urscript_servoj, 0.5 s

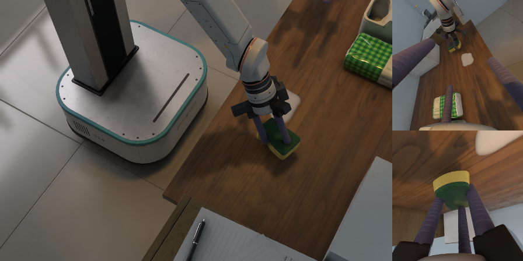R joints 133 5 8 106 -90 -20 81, 690 -241 64, 47 -14 -87, -18 95 -24, 48. L joints 131 48 30 110 35 -41 49, 588 77 227, 13 -91 -39, -90 5 -42, 116. Torso joints 668. Camera 882 -870 1253, -27 40 -88, 86 51 -3
servoj([2.3190, 0.0874, 0.1424, 1.8420, -1.5633, -0.3436, 1.4165]) # right
rq_move(149) # right
servoj([2.2800, 0.8336, 0.5307, 1.9245, 0.6054, -0.7181, 0.8508]) # left
rq_move(0) # left
set_torso([0.668])

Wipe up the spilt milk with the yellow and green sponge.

servoj([2.2597, 0.1937, 0.2401, 1.9288, -1.9936, -0.4112, 1.6284]) # right
rq_move(153) # right
